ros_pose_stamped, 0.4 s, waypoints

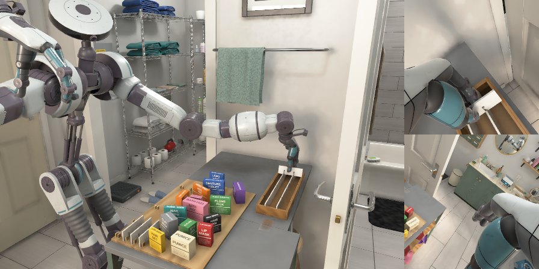R 405 -563 1390, 0 0 -100, 100 0 0, 119, tips 21 -14 152, 30 130 154, 6 130 155. L 924 346 888, -4 -27 -96, -23 -94 27, 0, tips 21 -49 154, 34 -69 154, 9 -67 155. Base. Camera 952 -1081 1490, -31 90 -29, 95 32 -1
right_pose: {position: {x: 0.4051, y: -0.5628, z: 1.3902}, orientation: {x: -0.707, y: -0.707, z: -0.001, w: 0.001}}
right_gripper: {position: 0.1190}
right_thumb: {thumb_x: 0.0213, thumb_y: -0.0136, thumb_z: 0.1519}
right_index: {index_x: 0.0300, index_y: 0.1296, index_z: 0.1536}
right_middle: {middle_x: 0.0057, middle_y: 0.1303, middle_z: 0.1545}
left_pose: {position: {x: 0.9237, y: 0.3461, z: 0.8882}, orientation: {x: 0.984, y: -0.117, z: -0.004, w: 0.137}}
left_gripper: {position: 0.0000}
left_thumb: {thumb_x: 0.0214, thumb_y: -0.0485, thumb_z: 0.1537}
left_index: {index_x: 0.0338, index_y: -0.0689, index_z: 0.1542}
left_middle: {middle_x: 0.0094, middle_y: -0.0671, middle_z: 0.1550}
base: {forward: 0.0000, left: 0.0000, turn_left: 0.000}

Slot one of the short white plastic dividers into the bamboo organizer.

right_pose: {position: {x: 0.4052, y: -0.5627, z: 1.3903}, orientation: {x: -0.707, y: -0.707, z: -0.001, w: 0.001}}
left_pose: {position: {x: 0.9240, y: 0.3466, z: 0.8866}, orientation: {x: 0.988, y: -0.117, z: -0.005, w: 0.105}}
left_thumb: {thumb_x: 0.0216, thumb_y: -0.0626, thumb_z: 0.1488}
left_index: {index_x: 0.0327, index_y: -0.0641, index_z: 0.1527}
left_middle: {middle_x: 0.0084, middle_y: -0.0605, middle_z: 0.1517}
base: {forward: 0.0000, left: 0.0002, turn_left: 0.000}
